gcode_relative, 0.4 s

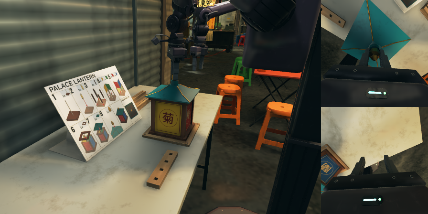R 432 -342 1030, 0 0 -100, -26 -97 0, 52. L 405 30 1065, 0 0 -100, 62 -78 0, 27. Base. Camera 16 875 1295, 44 -82 -37, -88 -48 2

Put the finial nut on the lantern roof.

T2 G91 G1 X0.7 Y-0.8 Z-0.2 A0.4 B0.0 C-48.2 S0.2
